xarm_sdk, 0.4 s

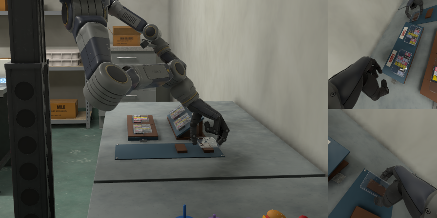R 444 -188 30, 0 0 -100, 100 0 0, 59, tips 15 9 125, 24 82 125, 6 83 125, -10 40 63, -21 39 57. L 392 290 128, -1 0 -100, -81 59 0, 10, tips 18 -29 107, 17 -65 108, 7 -43 74, -10 -40 66, -22 -39 59. Base. Camera 191 -1601 407, 8 98 -19, 100 -8 0
right.set_servo_cartesian([443.6, -188.4, 30.5, -179.9, 0.1, 89.9])
right.set_gripper_position(518)
right.move_thumb(15.0, 9.2, 124.6)
right.move_index(23.5, 82.3, 125.3)
right.move_middle(6.0, 83.1, 124.8)
right.move_ring(-9.7, 39.9, 62.9)
right.move_little(-20.9, 39.5, 56.9)
left.set_servo_cartesian([392.3, 289.9, 128.1, 179.8, -0.3, -126.2])
left.set_gripper_position(92)
left.move_thumb(18.0, -28.7, 106.6)
left.move_index(17.4, -65.0, 107.9)
left.move_middle(6.5, -43.3, 74.3)
left.move_ring(-9.8, -40.3, 66.1)
left.move_little(-21.6, -39.3, 59.5)
base.move(0.0, 0.0, 0.0)

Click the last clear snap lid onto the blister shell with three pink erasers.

right.set_servo_cartesian([466.6, -156.1, 65.9, -179.9, 0.1, 89.9])
right.set_gripper_position(385)
right.move_thumb(15.2, 14.7, 124.5)
right.move_index(23.1, 78.6, 125.2)
right.move_middle(6.1, 81.3, 124.7)
right.move_ring(-9.6, 40.9, 59.9)
right.move_little(-20.9, 39.5, 54.9)
left.set_servo_cartesian([392.8, 296.8, 132.9, 179.8, -0.3, -126.2])
left.move_thumb(18.0, -28.8, 106.6)
left.move_index(17.2, -64.8, 107.8)
left.move_middle(6.5, -43.3, 74.5)
left.move_ring(-9.8, -40.4, 65.6)
left.move_little(-21.4, -38.5, 59.5)
